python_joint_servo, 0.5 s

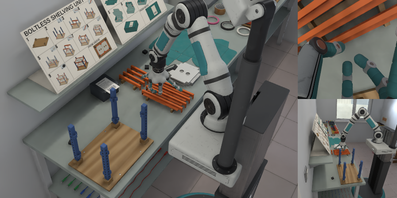R joints 24 37 116 -10 26 -114, 487 -214 111, 1 -9 -100, -14 99 -9, 24, tips 0 -20 147, 111 -36 131, 12 16 147, -12 16 146, -113 -37 129. Torso joints 824. Base. Camera -269 981 1417, 40 -59 -70, -82 -57 1
arm.servo_j([0.426, 0.639, 2.017, -0.176, 0.445, -1.984])
arm.gripper.move(0.024)
arm.move_thumb(0.000, -0.020, 0.147)
arm.move_index(0.111, -0.036, 0.131)
arm.move_middle(0.012, 0.016, 0.147)
arm.move_ring(-0.012, 0.016, 0.146)
arm.move_little(-0.113, -0.037, 0.129)
torso.move(0.824)
base.move(0.000, 0.000, 0.000)

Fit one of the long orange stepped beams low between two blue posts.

arm.servo_j([0.523, 0.769, 1.945, -0.288, 0.375, -1.858])
arm.move_thumb(0.000, -0.020, 0.146)
arm.move_index(0.114, -0.037, 0.128)
arm.move_middle(0.012, 0.016, 0.146)
